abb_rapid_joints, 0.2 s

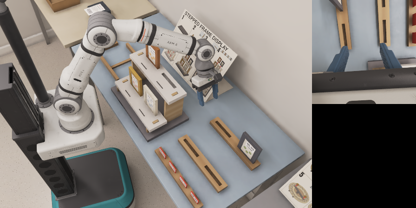R joints 12 24 90 -21 58 71, 618 -192 271, 10 -33 -94, -96 -28 0, 60. Torso joints 510. Base. Camera 205 -872 1252, 16 58 -80, 96 -27 0
MoveAbsJ [12.4,23.5,89.8,-21.1,58.5,71.3], vmax, fine, tool0;
g_MoveTo 60.5;
Set_torso [510.4];
Set_base [0.0,0.0,0.0];

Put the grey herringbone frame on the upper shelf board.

MoveAbsJ [16.3,28.3,86.1,-21.7,55.9,68.1], vmax, fine, tool0;
